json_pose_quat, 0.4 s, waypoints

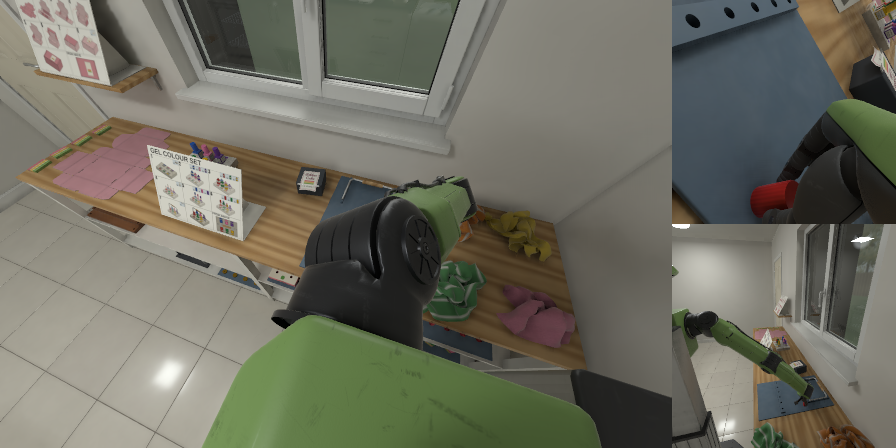R 21 -666 785, -4 -34 -94, 99 12 -9, 9, tips 15 30 124, 15 65 126, 6 43 69, -10 40 61. Base. Head -72 56. Camera 72 -68 1563, 17 -53 -83, -95 -31 0
{"arm": {"position": [0.021, -0.666, 0.785], "rotation": [0.097, 0.647, 0.743, -0.144], "gripper": 0.009, "thumb": [0.015, 0.030, 0.124], "index": [0.015, 0.065, 0.126], "middle": [0.006, 0.043, 0.069], "ring": [-0.010, 0.040, 0.061]}, "base": [0.000, 0.000, 0.000], "head": [-1.257, 0.977]}

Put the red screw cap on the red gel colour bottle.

{"arm": {"position": [0.021, -0.667, 0.796], "rotation": [0.089, 0.642, 0.750, -0.132], "gripper": 0.000, "thumb": [0.016, 0.042, 0.121], "index": [0.017, 0.053, 0.123], "middle": [0.006, 0.043, 0.065], "ring": [-0.010, 0.042, 0.057]}}
